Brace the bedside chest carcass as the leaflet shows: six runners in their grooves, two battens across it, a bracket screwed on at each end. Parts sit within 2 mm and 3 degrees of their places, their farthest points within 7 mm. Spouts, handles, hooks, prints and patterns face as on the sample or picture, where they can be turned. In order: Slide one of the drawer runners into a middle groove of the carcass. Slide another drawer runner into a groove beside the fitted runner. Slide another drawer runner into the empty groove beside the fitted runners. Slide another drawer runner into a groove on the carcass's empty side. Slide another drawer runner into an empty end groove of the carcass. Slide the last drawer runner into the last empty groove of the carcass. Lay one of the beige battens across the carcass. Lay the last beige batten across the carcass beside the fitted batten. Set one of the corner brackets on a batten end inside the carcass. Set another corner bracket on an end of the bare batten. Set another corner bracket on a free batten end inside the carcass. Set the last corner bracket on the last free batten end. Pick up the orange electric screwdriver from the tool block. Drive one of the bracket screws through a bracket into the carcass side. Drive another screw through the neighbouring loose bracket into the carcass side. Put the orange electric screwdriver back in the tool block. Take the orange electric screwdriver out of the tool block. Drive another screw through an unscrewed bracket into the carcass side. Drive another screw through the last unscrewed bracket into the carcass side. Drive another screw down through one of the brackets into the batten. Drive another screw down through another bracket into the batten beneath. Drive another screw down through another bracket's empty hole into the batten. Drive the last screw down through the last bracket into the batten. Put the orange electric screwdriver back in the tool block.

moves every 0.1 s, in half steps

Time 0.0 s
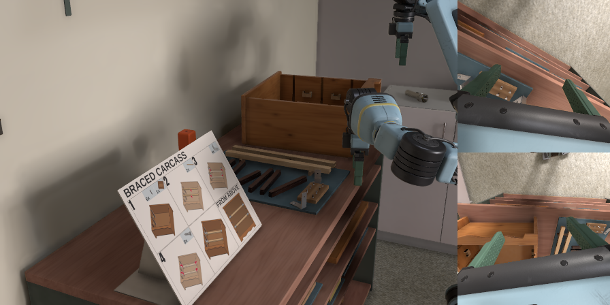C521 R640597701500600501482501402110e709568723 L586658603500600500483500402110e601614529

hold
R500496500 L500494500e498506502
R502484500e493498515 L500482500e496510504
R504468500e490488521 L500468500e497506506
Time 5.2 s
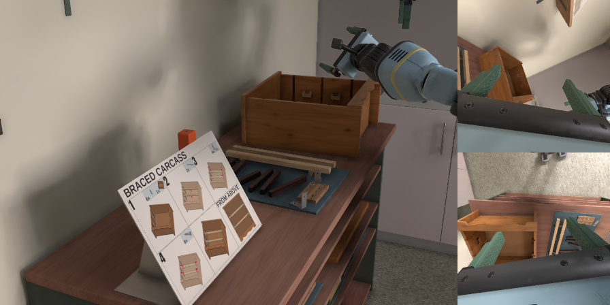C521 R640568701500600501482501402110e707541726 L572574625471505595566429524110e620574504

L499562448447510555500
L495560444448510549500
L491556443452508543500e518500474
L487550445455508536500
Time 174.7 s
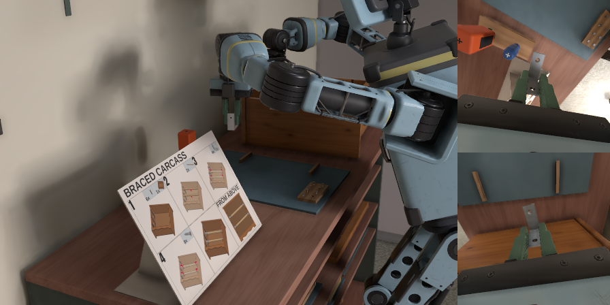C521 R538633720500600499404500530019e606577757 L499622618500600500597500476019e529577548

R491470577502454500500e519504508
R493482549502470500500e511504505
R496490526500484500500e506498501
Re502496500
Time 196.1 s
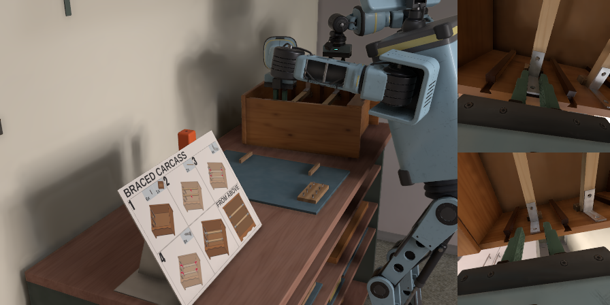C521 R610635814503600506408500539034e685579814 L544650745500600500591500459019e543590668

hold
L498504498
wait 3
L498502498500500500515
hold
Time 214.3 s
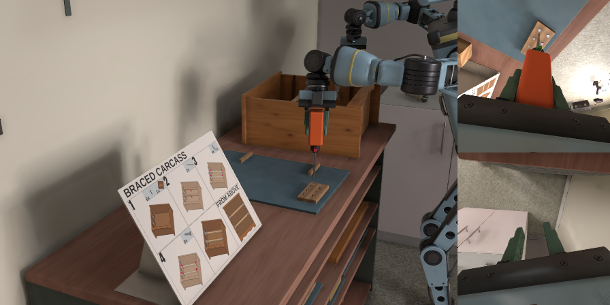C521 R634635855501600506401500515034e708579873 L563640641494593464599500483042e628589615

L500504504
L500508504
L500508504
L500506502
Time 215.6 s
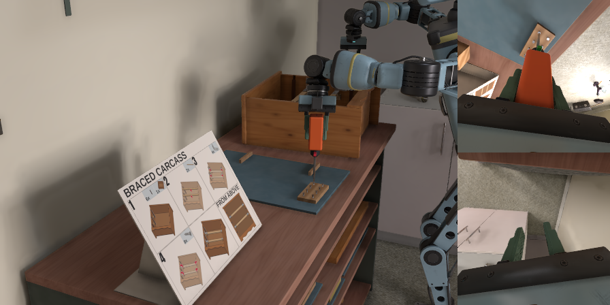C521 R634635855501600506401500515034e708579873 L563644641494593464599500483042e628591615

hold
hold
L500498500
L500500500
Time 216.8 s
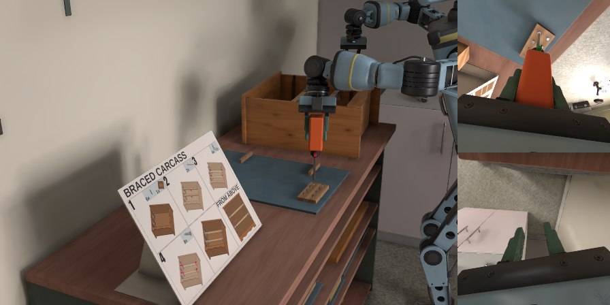C521 R634635855501600506401500515034e708579873 L563645641494593464599500483042e628591615

L498502500
L498504500
hold
hold
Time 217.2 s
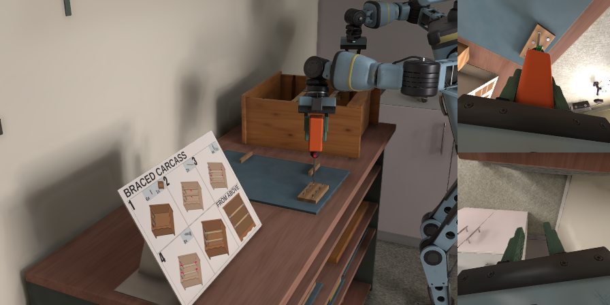C521 R634635855501600506401500515034e708579873 L563645641494593464599500483042e628591615

hold
hold
hold
hold
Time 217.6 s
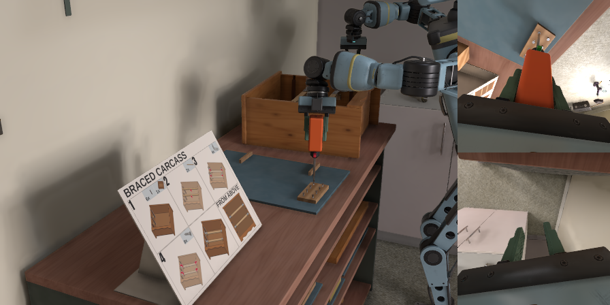C521 R634635855501600506401500515034e708579873 L563645641494593464599500483042e628591615

hold
hold
L500496500
L500490500
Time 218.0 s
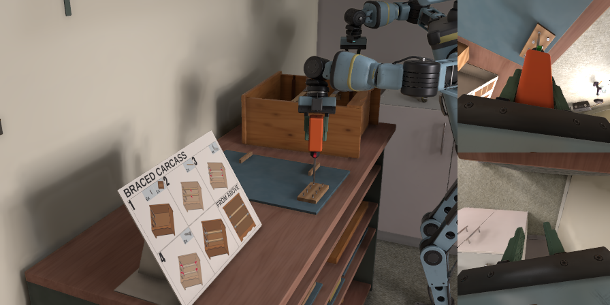C521 R634635855501600506401500515034e708579873 L563645641494593464599500483042e628591615

L500478500
L500468500
L500464500
L500466500
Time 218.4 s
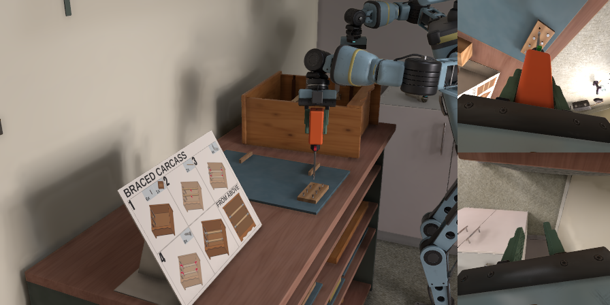C521 R634635855501600506401500515034e708579873 L563639641494593464599500483042e628590615

L500476502
hold
hold
hold
R487500493500504500500 L501488512506500497500
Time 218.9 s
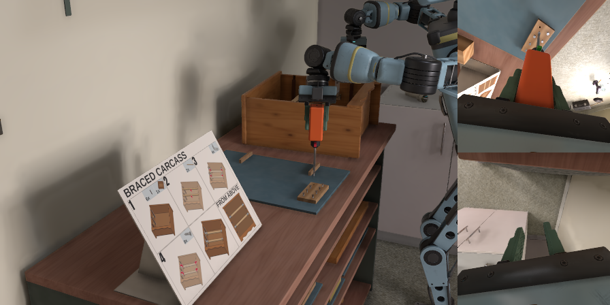C521 R634635855501600506401500515034e708579873 L563637641494593464599500483042e628589615

R470500483498508500500 L501476528515502493500
R447498467496512500500 L501458552529504487500
R425500455496518502540 L503440574542506482500e484474522
R407500447496522502540 L503424594554508477500e475470535
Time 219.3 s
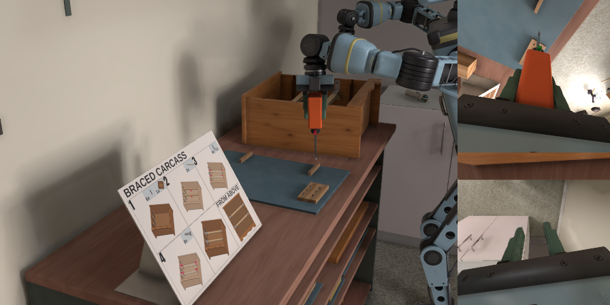C521 R623635848501600504403500525040e696577869 L563628652502599485598495480042e625585619

R400504441494524503540 L502416606560510476500e474474539
R413516446496520502540 L503426618564510478500
R436530458496516502540 L504440626566508478500
R461538474498510502527 L503458634566508478500
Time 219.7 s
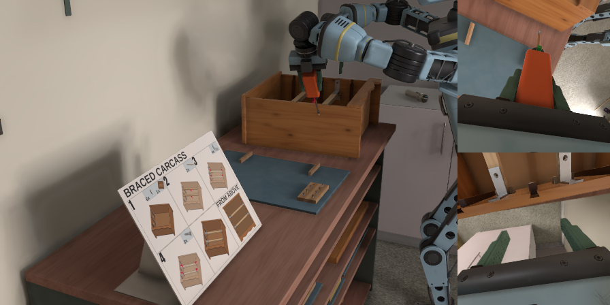C521 R604638836500600501408500539097e678578858 L564613677520593531595490470042e619582627

R481540486 L501474641567508482500
R493532495500502500500 L499484643567506484500e471534535
R498520498 L499490641567504484500e473538535
R500510500 L499498639559504486500e474544541
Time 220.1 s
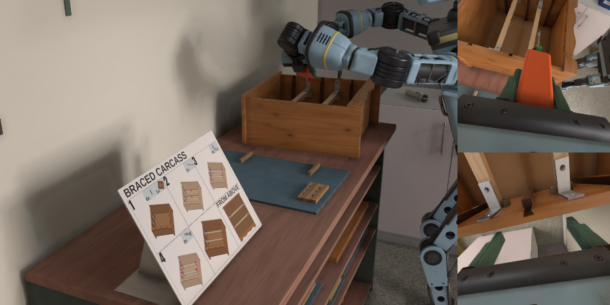C521 R602645834500600500409500542110e675581857 L563608708533564570592495461042e612589636

L499512633547502489500e471546549
L498532627529500493500e471542557
L495546621518500496500e474536567
L497556619
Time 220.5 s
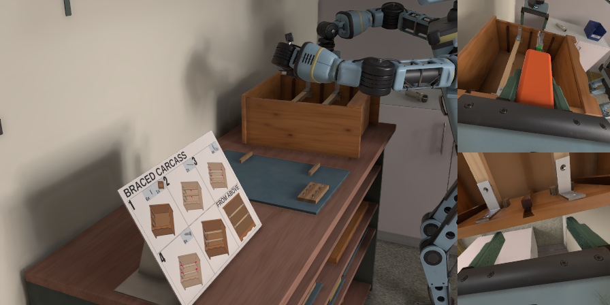C521 R602645834500600500409500542110e675581857 L563614736537542583591500459042e606598649

L497566617
L497568615
L497566615500498500500
L497566615
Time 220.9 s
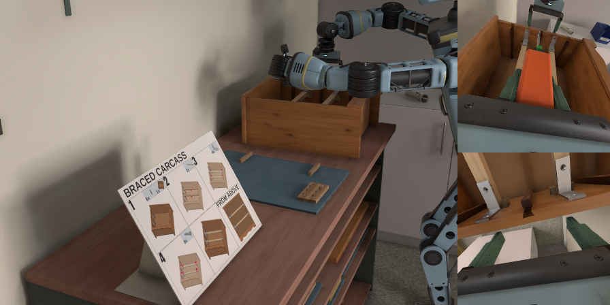C521 R602645834500600500409500542110e675581857 L562628761537541583591501459042e602605669

L498566609
L503562596
L508556582
L507544558
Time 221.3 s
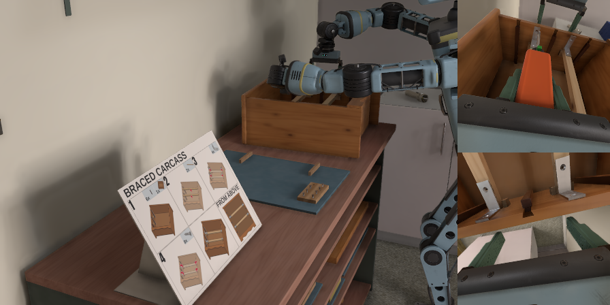C521 R602645834500600500409500542110e675581857 L562641783537541583591500459042e604611693

L507532535
L506518518
L505508508
L500502502
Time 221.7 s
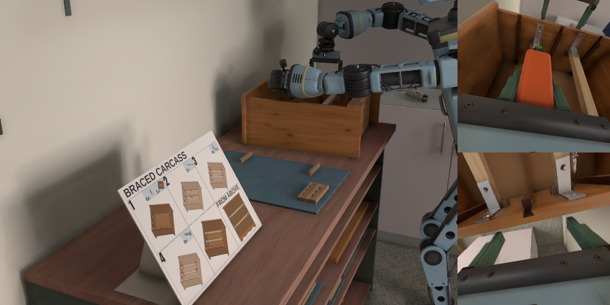C521 R602645834500600500409500541110e675581857 L563646788537541583591500459042e606613699

hold
hold
hold
R500500496
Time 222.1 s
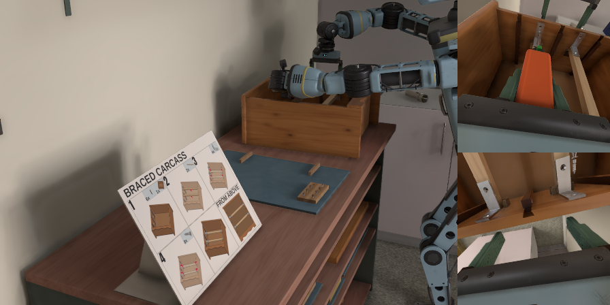C521 R602645834500600500409500542110e675581857 L563646788537541583591500459042e606613700

R497500492500498500500
R495500488
R493502489
R495502488500500498500
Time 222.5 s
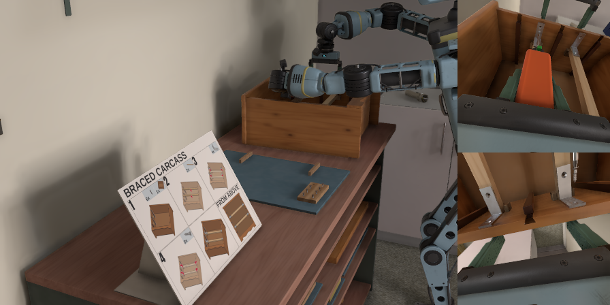C521 R600646832500600500409500541110e673581856 L563646788537541583591500459042e606613700

R495500490
hold
hold
R500500498
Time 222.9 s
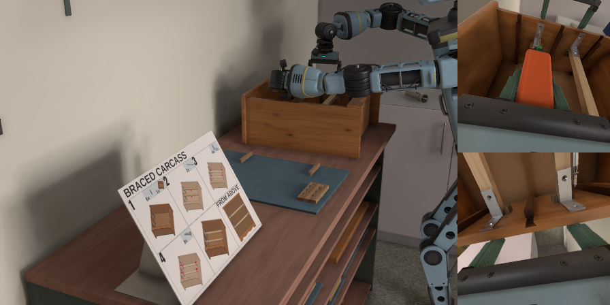C521 R600646831501600500409501541110e672581855 L563646788537541583591500459042e606613700

hold
hold
L502498502
L505496508
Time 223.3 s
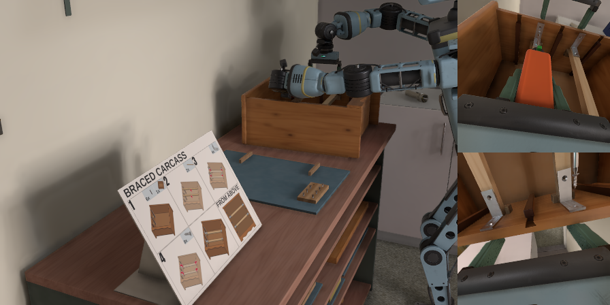C521 R600646831501600500409501540110e672581855 L563646789537541583591500459042e606613700

L507496513
L510494517
L510496517
L507498513
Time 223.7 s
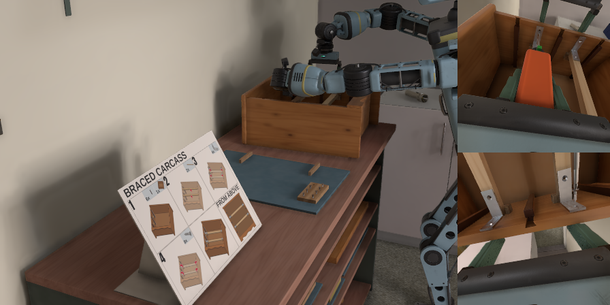C521 R600646831501600500408501540110e672581855 L565645792537541583591501459042e607613701

hold
L502498502
L500498500
hold
